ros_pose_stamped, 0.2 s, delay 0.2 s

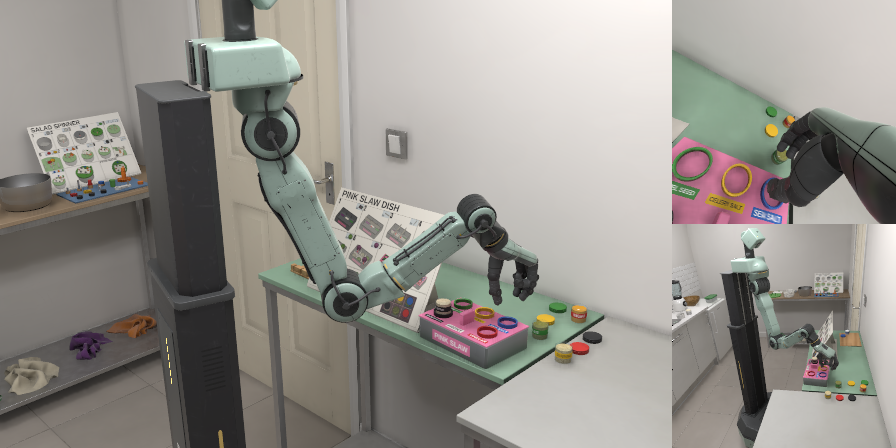R 606 -124 122, -1 0 -100, 100 5 -1, 46, tips 20 24 149, 31 89 150, 8 88 150, -13 48 80. Base. Camera -447 -1449 891, 39 86 -33, 90 -43 -4
pose: {position: {x: 0.6064, y: -0.1239, z: 0.1225}, orientation: {x: -0.689, y: -0.725, z: 0.003, w: 0.005}}
gripper: {position: 0.0456}
thumb: {thumb_x: 0.0196, thumb_y: 0.0237, thumb_z: 0.1486}
index: {index_x: 0.0306, index_y: 0.0885, index_z: 0.1500}
middle: {middle_x: 0.0080, middle_y: 0.0884, middle_z: 0.1501}
ring: {ring_x: -0.0132, ring_y: 0.0480, ring_z: 0.0797}
base: {forward: 0.0000, left: 0.0000, turn_left: 0.000}

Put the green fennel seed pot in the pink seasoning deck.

pose: {position: {x: 0.6706, y: -0.1734, z: 0.1053}, orientation: {x: -0.721, y: -0.693, z: 0.002, w: 0.000}}
gripper: {position: 0.0454}
thumb: {thumb_x: 0.0197, thumb_y: 0.0231, thumb_z: 0.1486}
index: {index_x: 0.0306, index_y: 0.0878, index_z: 0.1500}
ring: {ring_x: -0.0132, ring_y: 0.0487, ring_z: 0.0793}
